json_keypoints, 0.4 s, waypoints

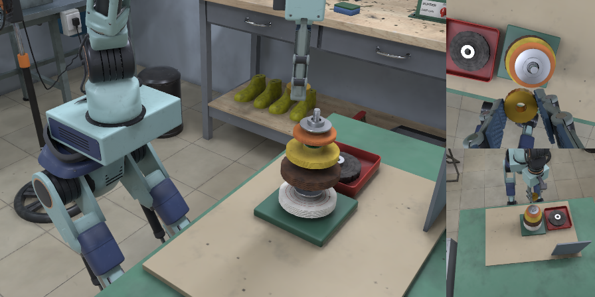R 534 12 277, 0 1 -100, 48 -88 -1, 40. Base. Camera 922 -691 630, -53 67 -53, 78 62 0
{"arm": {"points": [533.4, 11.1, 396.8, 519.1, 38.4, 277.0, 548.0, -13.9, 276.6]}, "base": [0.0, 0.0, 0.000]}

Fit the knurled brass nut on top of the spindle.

{"arm": {"points": [570.9, 4.1, 415.1, 555.1, 24.1, 295.2, 587.1, -14.8, 295.0]}, "base": [0.4, 0.5, 0.000]}
